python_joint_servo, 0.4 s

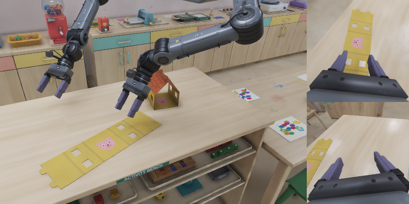R joints 65 20 -106 53 -1 -13 -85, 745 -112 892, 76 31 -57, 35 -94 -4, 94. L joints 57 42 -91 94 -28 -51 -65, 582 198 890, 64 4 -77, 6 -100 0, 62. Torso joints 521. Base. Camera 1028 816 1419, -58 -61 -54, -73 68 3
right.servo_j([1.127, 0.356, -1.843, 0.931, -0.021, -0.235, -1.475])
right.gripper.move(0.094)
left.servo_j([1.002, 0.730, -1.590, 1.642, -0.485, -0.891, -1.134])
left.gripper.move(0.062)
torso.move(0.521)
base.move(0.000, 0.000, 0.000)

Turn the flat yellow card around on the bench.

right.servo_j([1.134, 0.366, -1.838, 0.951, -0.030, -0.244, -1.476])
left.servo_j([1.005, 0.733, -1.578, 1.651, -0.505, -0.895, -1.125])
torso.move(0.480)
